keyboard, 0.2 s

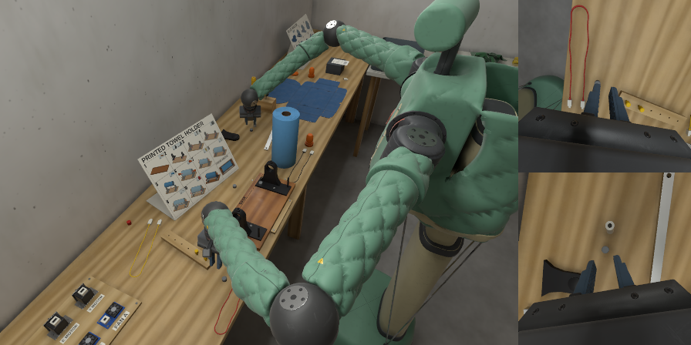R -52 1021 1556, 0 93 38, 100 -1 3, 32. L -150 976 635, -7 99 -15, -91 0 42, 17. Base. Camera 1098, 0 67 75, 100 1 0

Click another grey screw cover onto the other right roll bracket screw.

R> a2 f14 w14 q1
